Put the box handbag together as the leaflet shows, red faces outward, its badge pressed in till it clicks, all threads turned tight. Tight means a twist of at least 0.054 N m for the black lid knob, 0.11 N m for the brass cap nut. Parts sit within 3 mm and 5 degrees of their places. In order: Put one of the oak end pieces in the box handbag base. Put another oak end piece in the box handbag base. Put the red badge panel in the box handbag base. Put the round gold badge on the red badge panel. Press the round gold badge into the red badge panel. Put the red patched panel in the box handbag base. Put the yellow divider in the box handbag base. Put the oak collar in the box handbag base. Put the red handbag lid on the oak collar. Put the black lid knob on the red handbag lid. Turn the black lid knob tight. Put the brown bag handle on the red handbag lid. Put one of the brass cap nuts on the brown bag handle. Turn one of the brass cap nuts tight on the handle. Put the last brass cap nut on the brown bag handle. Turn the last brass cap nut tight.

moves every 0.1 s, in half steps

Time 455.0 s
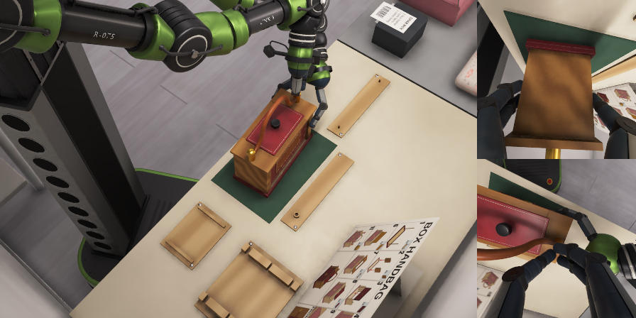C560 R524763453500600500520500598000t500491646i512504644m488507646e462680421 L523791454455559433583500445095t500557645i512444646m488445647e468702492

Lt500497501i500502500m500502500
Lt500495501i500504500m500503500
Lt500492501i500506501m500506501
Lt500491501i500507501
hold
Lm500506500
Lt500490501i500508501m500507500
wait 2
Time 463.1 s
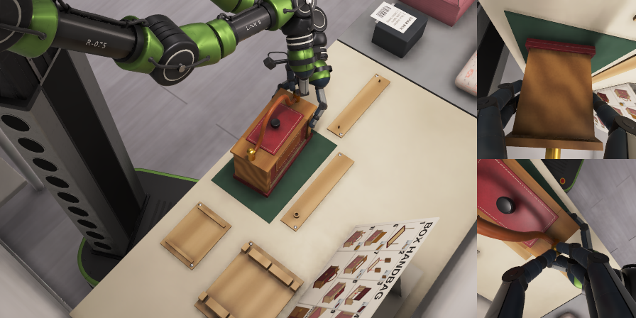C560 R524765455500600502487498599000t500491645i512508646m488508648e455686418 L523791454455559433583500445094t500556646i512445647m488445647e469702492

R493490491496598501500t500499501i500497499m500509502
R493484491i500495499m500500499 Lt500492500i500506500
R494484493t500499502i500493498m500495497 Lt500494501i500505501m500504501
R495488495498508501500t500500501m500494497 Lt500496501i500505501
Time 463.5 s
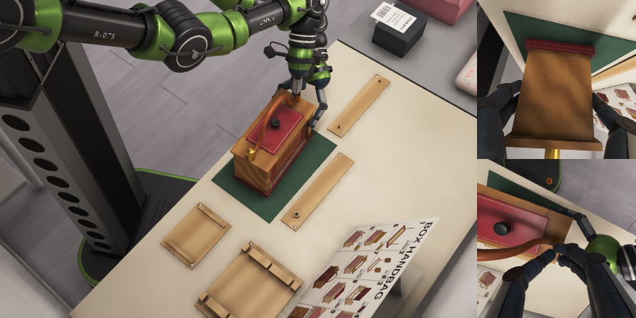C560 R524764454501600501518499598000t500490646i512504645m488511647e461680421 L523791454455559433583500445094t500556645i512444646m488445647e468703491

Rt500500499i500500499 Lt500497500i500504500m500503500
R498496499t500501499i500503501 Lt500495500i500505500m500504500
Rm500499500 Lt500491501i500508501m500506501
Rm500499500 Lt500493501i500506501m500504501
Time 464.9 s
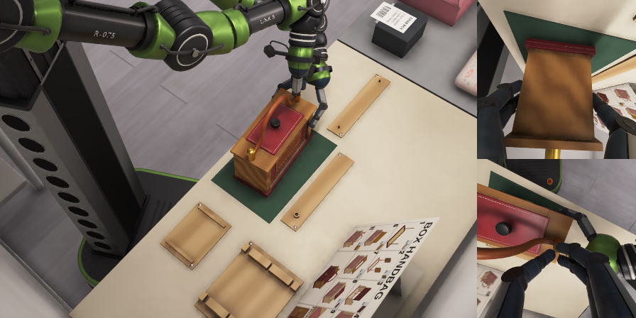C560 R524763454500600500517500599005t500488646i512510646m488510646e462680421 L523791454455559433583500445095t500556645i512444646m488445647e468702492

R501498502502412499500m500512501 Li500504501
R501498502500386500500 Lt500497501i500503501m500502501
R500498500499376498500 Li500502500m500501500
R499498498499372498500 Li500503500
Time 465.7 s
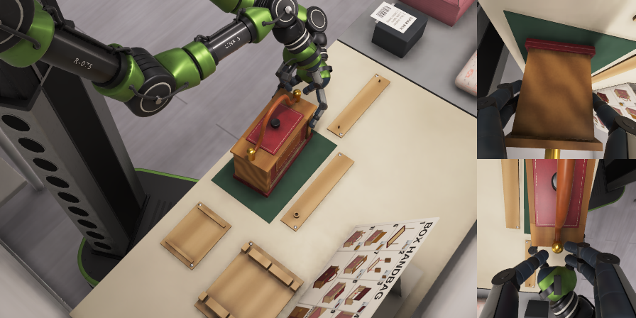C560 R525764455499600500409499541023t500479646i512520646m488520647e443697408 L523791454455559433583500445094t500556646i512444646m488445647e468702492

R499524498 Lt500495500m500504500
R498526499
R498522499500496500500 Li500506500
R498512499 Li500504500m500503500
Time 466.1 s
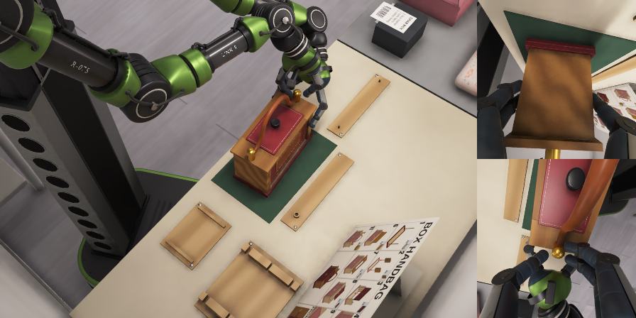C560 R525768455500600500405499530023t500479646i512520646m488520647e441699406 L523791454455558433583500445095t500556645i512444646m488445647e468702492

Lt500496500m500502500
Lt500497501i500503501
Lt500498501
Li500503500m500501500
Rt500502500i500499500m500498500 Lm500502500
Rt500506500i500495500m500495500 Lt500493501i500506501m500504501
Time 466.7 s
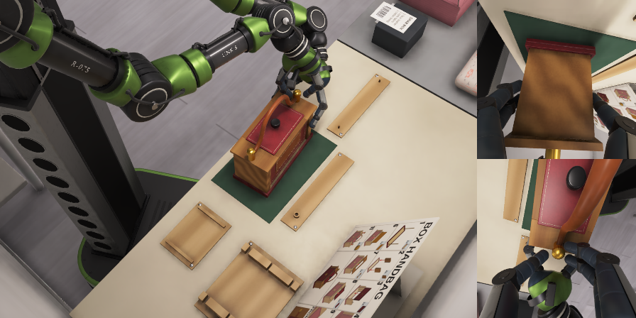C560 R525768455500600500405499530023t500479646i512520646m488519647e441698406 L523791454455559433583500445096t500557646i512444646m488444647e468702492

Rm500495500 Li500506501m500505501
Rt500506500i500495500m500495500
Rt500506500i500499500m500494500 Lt500493500i500507500
Rt500501500i500499500m500499500 Lt500492500m500506500
Rt500507497i500494498m500494498
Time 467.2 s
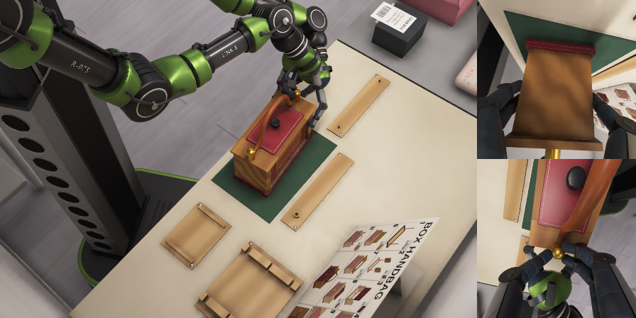C560 R525768455500600500405499530012t500486646i512516647m488515647e441698406 L523791454455559433583500445094t500556645i512444646m488445647e468702492

Rt500513493i500488495m500490495 Lt500494501i500505501m500504500
Rt500517492i500486495m500486494 Lt500496501i500504501m500502500
Ri500487495 Lt500497501i500503501
Ri500487495 Lm500502500
hold
Lt500495501i500506501m500504501
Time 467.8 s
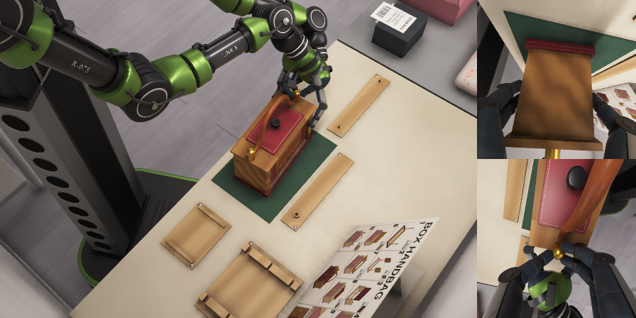C560 R525768455499600500405499530009t500488645i512515646m488513646e441698406 L523791454455559433583500445095t500556646i512444647m488445647e468702492

Lt500493501i500507501m500506501
Lt500492501i500508501
R498498499499510498500 Lt500490500i500509500m500507500
R495498497499544498500
R495498497499578498500 Lt500491500i500508500
R495498497500600500500 Lt500493501i500506501m500505501
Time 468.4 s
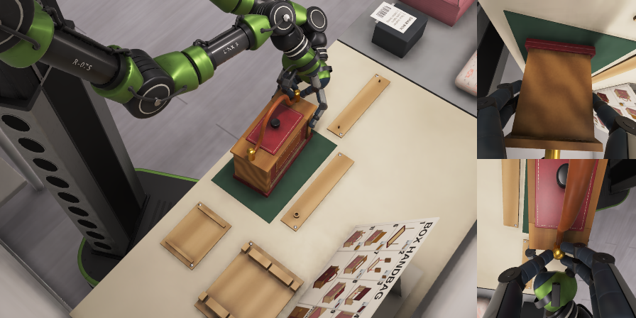C560 R525768455500600501412500548008t500488645i512514646m488512646e443697409 L523791454455559433583500445094t500556645i512444646m488445647e468702492

R495498497500610500500 Lt500495501i500505501m500503501
R495498497500612500500 Lt500497501i500504501
R493498498498614501500 Li500504500m500503500
R493498498498614501500 Li500505500m500504500
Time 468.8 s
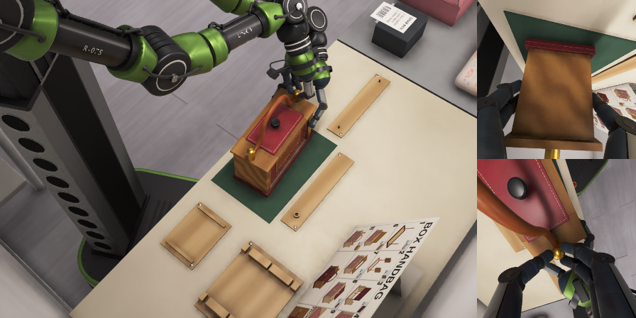C560 R524768454500600501457499590008t500488645i512514646m488512646e452689416 L523791454455559433583500445095t500556646i512444646m488444647e468702492

R493498498498604501500 Lt500493501i500508501m500506501
R495498497498572501500
Li500507501
Lm500506500
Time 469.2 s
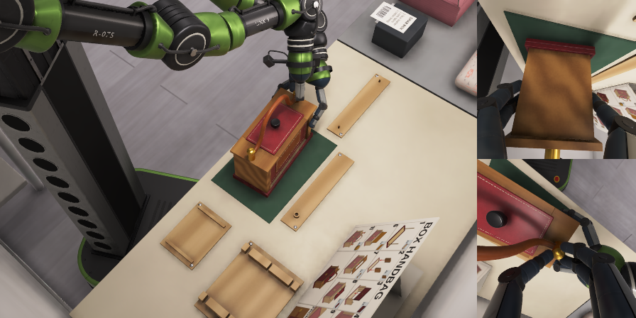C560 R524768454501600500500500600008t500488645i512514646m488512646e461680422 L523791454455559433583500445094t500556646i512444646m488445647e468702492

Lt500492500i500508501m500507500
Li500509501
Rt500514494i500488496m500490496 Li500508501m500506501
R496498499t500506497i500495498m500496498 Lt500494501i500506501m500504501
Rt500499500i500501500m500501500 Lt500496500i500504500m500503500
Rt500498500i500502500m500502500 Lt500497500
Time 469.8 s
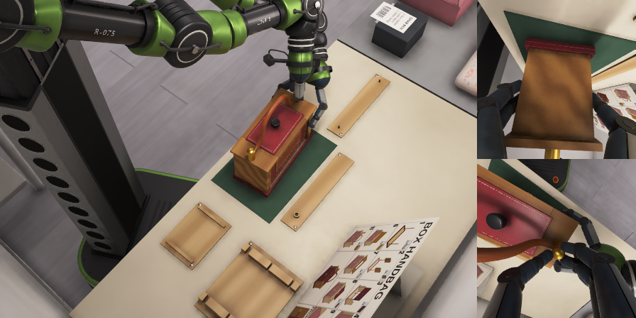C560 R524768454500600500503500600011t500486645i512515646m488513646e462679422 L523791454455559433583500445095t500556645i512444646m488445647e468702492

Rt500498500i500503500m500503500
Rt500497500i500504500m500504500 Lt500497501i500504501m500502501
Rt500495500i500505500m500506500 Lt500498501i500503501
Rt500495500i500502500 Lm500502500
Lt500496501i500505501m500503500
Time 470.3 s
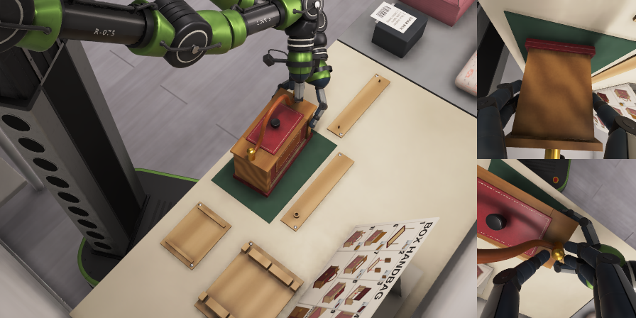C560 R524768454500600500503500600022t500481645i512520646m488519646e462679422 L523791454455559433583500445096t500557646i512444647m488444647e468702492

R498496499502496499500 Lt500492500i500508500m500506500
R498496499502488499500 Lt500488501i500511501m500509501
R499496498500456500500 Li500510501
R499498498500416500500 Lt500492501i500508501m500507501
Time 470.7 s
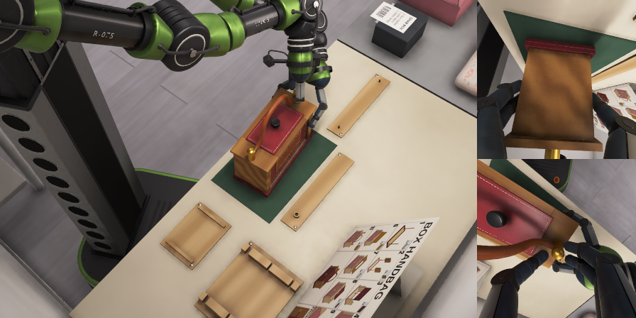C560 R524768454500600500495500600024t500479645i512520646m488520646e460681421 L523791454455559433583500445094t500555646i512444646m488445647e468702492

R498498499500382500500 Lt500494500i500506500m500505500
R498498499499364498500 Lt500495500m500504500
R498496499499356498500 Li500505500
R499496498499356496500 Lt500496501i500504501m500503501
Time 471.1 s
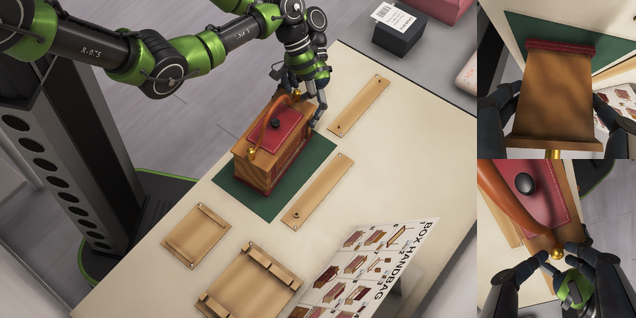C560 R524768455499600501431499573024t500479645i512520646m488520646e448693413 L523791454455559433583500445095t500556645i512444646m488445647e468702492

R499496498499386496500 Lt500497501i500503501m500502501
R499498498501432496500 Lt500498500m500502500
R499498498501470498500 Lt500496501i500505501m500503500
Lt500493501i500508501m500506500
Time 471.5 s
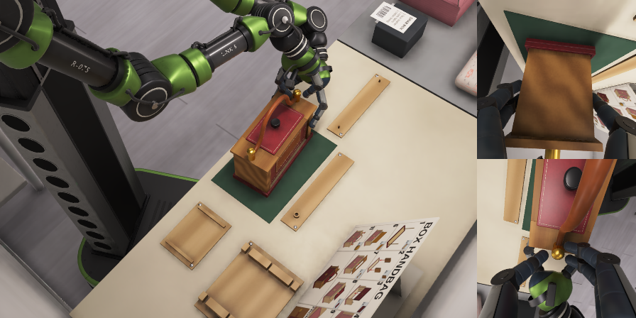C560 R525768455500600500405500531024t500479645i512520646m488520646e441698406 L523791454455559433583500445095t500557645i512444647m488445647e468702492

Lt500492501
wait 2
Lt500494500i500507500m500505500
Li500506500m500504500
Lt500495500i500505500
Lt500496501i500504501m500503501
Lt500497501i500503501m500502501
Lm500502500
Li500504500
Rt500501500i500499500m500499500 Lt500493500i500507500m500505500
Rt500504500i500496500m500496500 Lt500491501i500509501m500507501
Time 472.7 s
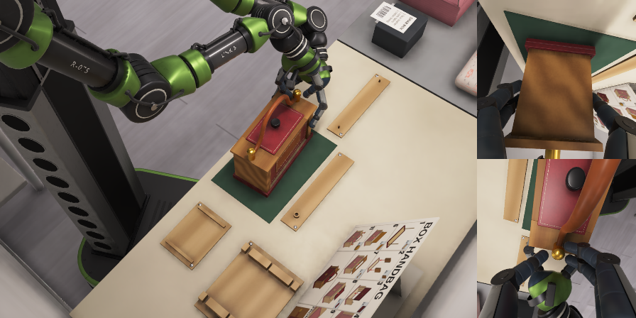C560 R525768455500600500405500530023t500479645i512520646m488520646e441699406 L523791454455559433583500445095t500556646i512444646m488445647e468702492

Lt500492501i500507501m500506501
Rt500504500i500496500m500496500 Lt500495501i500505501m500504501
Rt500504500i500496500m500496500 Lt500496500i500504500m500503500
Rt500504500i500496500m500496500 Li500505500
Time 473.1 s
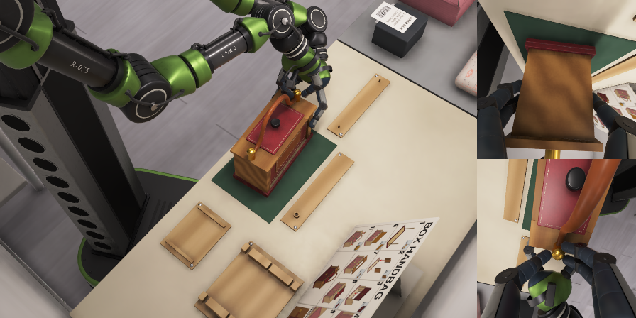C560 R525768455500600500405500530015t500483645i512516646m488516646e441699406 L523791454455559433583500445095t500556646i512444646m488445647e468702492

Rt500504500i500496500m500501500 Lt500495500m500504500
Rt500501500i500499500m500499500 Lt500496501i500504501m500503501
Rt500507497i500495498m500494498 Lt500497501m500502501
Rt500512494i500491496m500489496 Li500503500m500502500
Rt500511495m500491497 Li500504500
Rt500511496m500490497 Lt500493500i500507500m500506500
Rt500510496 Lt500492501i500508501
Lt500494501i500506501m500505501
Ri500492497 Lt500496501i500505501m500503501
Lt500497500i500504500
Rt500511495i500491497m500490496 Lt500496500i500505501m500503500
R498498499500510500500t500512495 Lt500493500i500507501m500506500
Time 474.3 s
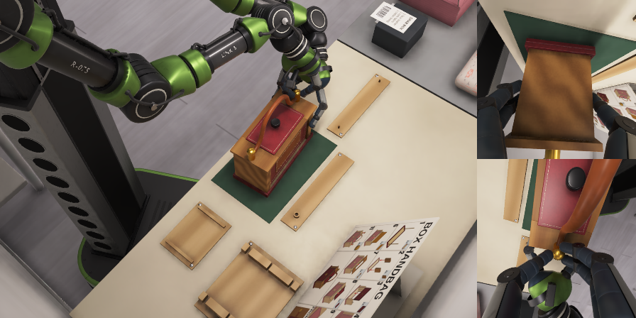C560 R525768455500600500405500530009t500487645i512513646m488514646e441699406 L523791454455559433583500445095t500556645i512444646m488445647e468702492

R496500499500542500500m500489496 Lm500505500
R496500499500576500500 Lt500495501i500505501m500503501
R496500499500600500500 Lt500497500i500504500m500502500
R496500499500610500500t500514494i500491496m500488495 Li500503500
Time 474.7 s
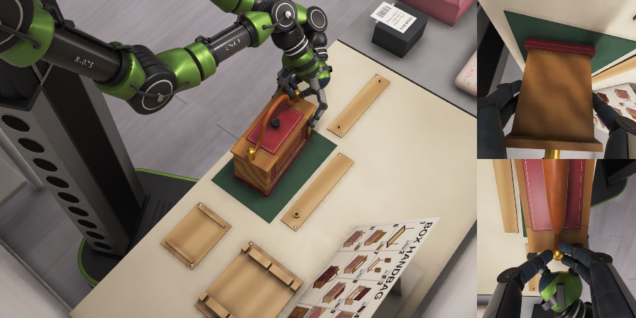C560 R524768454500600501420499559008t500487645i512511646m488514646e445696410 L523791454455559433583500445095t500556645i512444646m488444647e468702492

R496500499500614500500t500515493i500491496m500486494 Lt500498500
R496500501498616499500i500493497 Lm500502500
R498498501498616501500t500515493i500495498m500485494 Lt500498501
R498496501498604501500i500497499m500484493 Li500503501m500501500
